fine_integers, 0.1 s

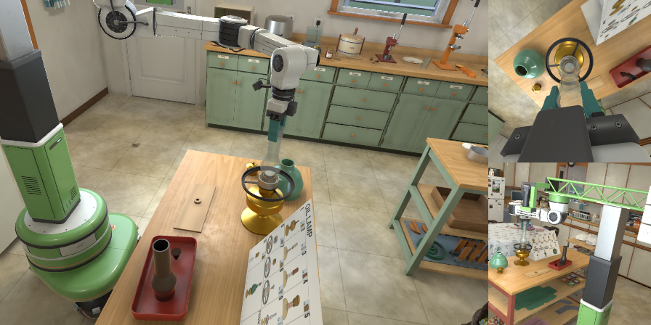R 875 -229 369, 0 0 -100, -40 -92 0, 41. Base. Camera 782 -1097 840, 0 83 -56, 99 6 9
87456,-22878,36941,30728,-6370,48,4107,0,0,0

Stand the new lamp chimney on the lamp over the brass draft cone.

87491,-22875,36476,30731,-6369,47,3514,15,6,0
